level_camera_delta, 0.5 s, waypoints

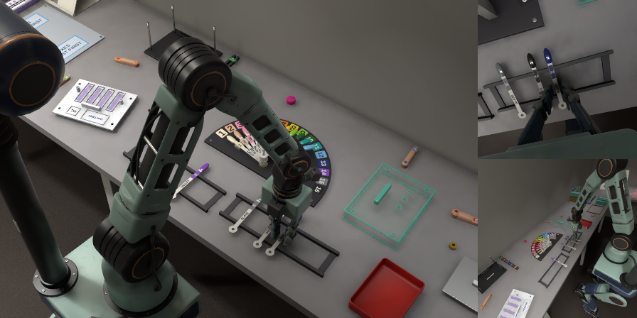R 107 1207 803, 0 100 0, 80 0 -60, 23. Base. Camera 1238, 0 76 65, 100 0 0

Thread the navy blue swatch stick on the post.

R500500500500499500477 B500500500
